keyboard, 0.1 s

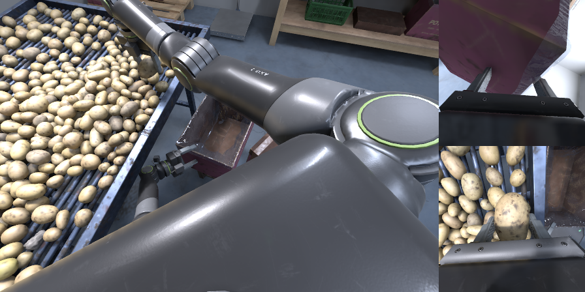R -255 438 550, 1 100 8, 94 1 -33, 65. L -114 726 323, 78 27 56, 3 -91 40, 80. Camera 1303, 0 89 45, 100 0 0

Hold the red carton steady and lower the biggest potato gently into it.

R> r3 x10 L> x3
